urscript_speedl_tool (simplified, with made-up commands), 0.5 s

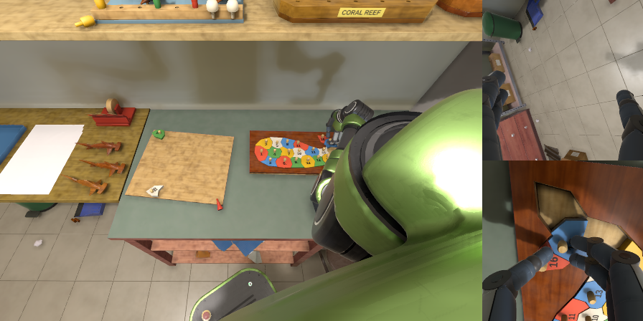R 412 776 646, 0 100 0, 15 0 -99, 19, tips 0 -20 145, 12 18 147, -12 15 146. L -530 816 -217, -43 80 43, 68 60 -42, 126, tips 0 75 145, 12 -74 147, -12 -74 147. Base. Head -32 56. Camera 819, 0 83 56, 100 0 0

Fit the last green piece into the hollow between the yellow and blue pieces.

right: speedl(in_tool([0.001, 0.000, -0.069, 0.00, 0.00, 0.02]), a=5)
right: rq_move(202)
right: set_thumb([0.000, 0.000, 0.000])
right: set_index([0.000, -0.002, -0.001])
right: set_middle([0.000, 0.002, 0.000])
left: speedl(in_tool([0.000, 0.000, 0.000, 0.00, 0.00, 0.00]), a=5)
left: rq_move(0)
left: set_thumb([0.000, 0.000, 0.000])
left: set_index([0.000, 0.000, 0.000])
left: set_middle([0.000, 0.000, 0.000])
set_base([0.000, 0.000, 0.000])
set_head([0.00, 0.00])
